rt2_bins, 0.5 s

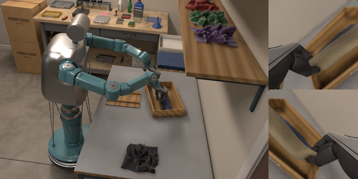R 685 -155 914, -6 -1 -100, 99 16 -6, 1, tips 15 34 125, 21 50 126, 2 50 126. L 658 60 915, -6 0 -100, -99 -10 6, 1, tips 15 -34 125, 22 -52 126, 2 -50 125. Base. Camera 433 -1470 1960, 4 80 -59, 100 0 6

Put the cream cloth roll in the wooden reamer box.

0 133 123 102 128 130 130 255 128 128 128 128 128 128 128 128 128 133 123 102 128 130 130 255 128 128 128 128 128 128 128 128 128 128 128 128
